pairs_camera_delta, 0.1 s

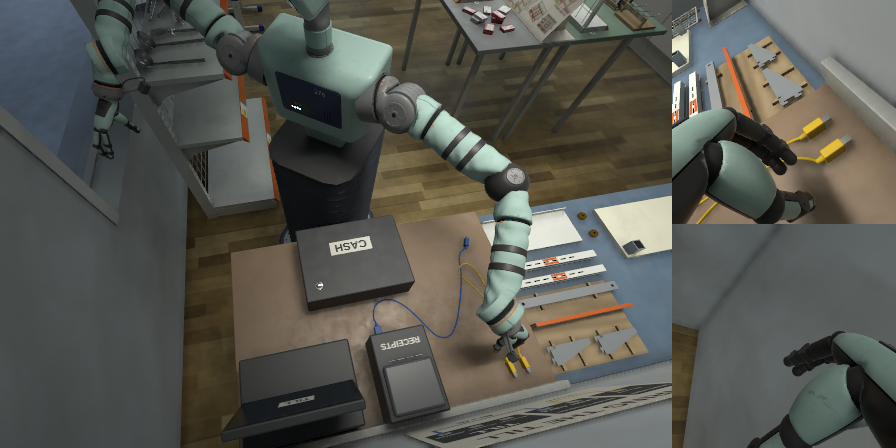R -559 -214 848, -2 49 87, -44 78 -45, 81, tips 13 -10 103, 18 89 104, 3 90 105. L 420 309 810, -10 75 66, -95 13 -29, 27, tips 12 -20 105, 17 -59 106, 4 -59 105. Base. Camera 926, 2 -49 -87

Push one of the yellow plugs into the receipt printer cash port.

R: position x=+0 y=+0 z=+0 | L: position x=+19 y=+14 z=+7 rotation rx=+0.4 ry=+5.5 rz=-3.9 thumb thumb_x=+0 thumb_y=+0 thumb_z=+0 middle middle_x=+0 middle_y=+1 middle_z=+0
